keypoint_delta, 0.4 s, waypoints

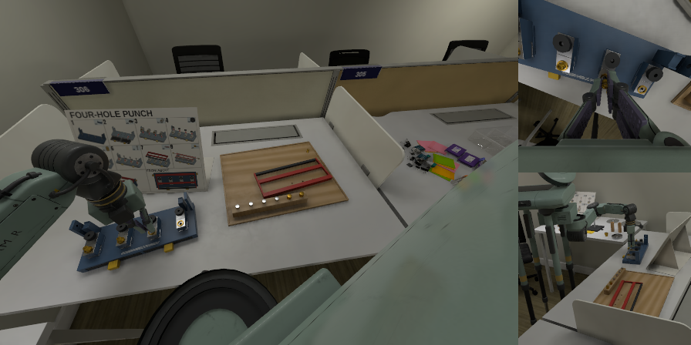R -314 450 209, 0 100 0, 80 0 59, 8. Base. Head -32 48. Camera 542, 0 74 67, 100 0 0

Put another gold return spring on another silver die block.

R500507500507499505494499496 B500500500
